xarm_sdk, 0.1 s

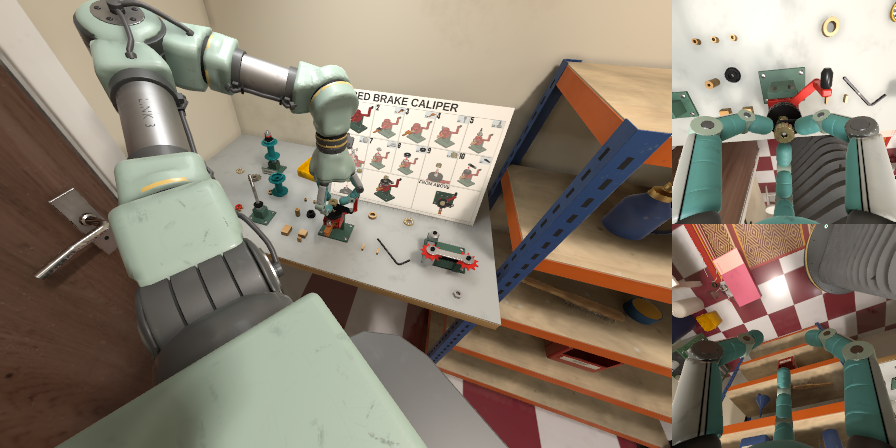R 328 -359 236, 0 0 -100, 26 96 0, 55, tips 0 -35 147, 30 18 147, -31 18 147. L 321 435 113, 0 0 -100, 87 -49 0, 28, tips 0 22 132, 19 -11 133, -19 -11 133. Base. Head 55 46. Camera 77 74 504, 39 57 -72, 82 -57 0
right.set_servo_cartesian([327.7, -358.8, 235.8, -179.9, 0.1, 164.8])
right.set_gripper_position(327)
right.move_thumb(0.0, -35.0, 146.7)
right.move_index(30.5, 18.0, 146.8)
right.move_middle(-30.9, 17.6, 146.6)
left.set_servo_cartesian([320.7, 435.3, 112.8, 179.7, 0.1, 60.3])
left.set_gripper_position(165)
left.move_thumb(0.0, 21.8, 132.1)
left.move_index(19.1, -10.9, 132.8)
left.move_middle(-18.7, -10.8, 132.8)
base.move(0.0, 0.0, 0.0)
head.move(55.0, 45.8)

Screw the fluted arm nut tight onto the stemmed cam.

right.set_servo_cartesian([327.9, -358.7, 235.9, -179.8, 0.1, 164.8])
right.set_gripper_position(328)
right.move_thumb(0.0, -35.2, 146.8)
right.move_index(30.2, 18.6, 146.7)
right.move_middle(-30.7, 17.7, 146.3)
left.set_servo_cartesian([320.7, 435.4, 113.1, 179.8, 0.2, 99.3])
left.set_gripper_position(166)
left.move_thumb(0.0, 21.7, 132.1)
left.move_index(19.5, -11.0, 132.7)
left.move_middle(-18.9, -10.8, 132.8)
base.move(-0.1, 0.1, 0.0)
head.move(54.8, 45.9)
